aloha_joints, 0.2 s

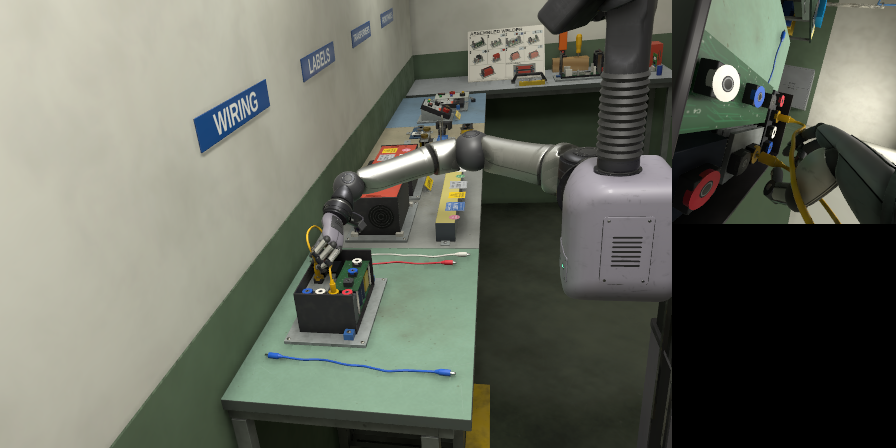R joints 92 46 81 76 -29 -49 -132, 607 -71 967, 63 42 -66, -50 86 7, 10, tips 14 24 90, 14 57 91, 6 37 62, -8 33 55. Torso joints 745. Base. Camera 236 927 1523, 27 -87 -40, -96 -24 -12
[1.606, 0.804, 1.412, 1.326, -0.511, -0.862, -2.312, 0.13, 0.014, 0.024, 0.090, 0.014, 0.057, 0.091, 0.006, 0.037, 0.062, -0.008, 0.033, 0.055, 0.745, 0.000, 0.000, 0.000]

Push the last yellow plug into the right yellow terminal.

[1.627, 0.791, 1.396, 1.313, -0.518, -0.884, -2.278, 0.06, 0.015, 0.030, 0.088, 0.015, 0.052, 0.089, 0.006, 0.037, 0.061, -0.009, 0.034, 0.055, 0.745, 0.000, 0.000, 0.000]
